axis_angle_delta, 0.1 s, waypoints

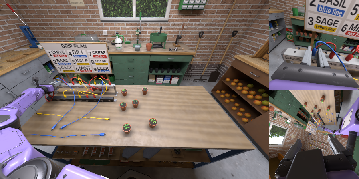R 310 -367 561, 37 78 -51, -89 14 -44, 94. L 547 820 137, 94 23 -26, 24 -97 0, 22. Base. Head 15 42. Camera 130 22 610, 72 19 -67, 26 -97 0

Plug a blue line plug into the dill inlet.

right position: 0.0 0.0 0.0
left position: 0.1 0.0 0.0; rotation: -1.00 0.02 -0.01 0.3; gripper: 3.0
base: 0.0 0.0 0.0
head: -0.3 0.0
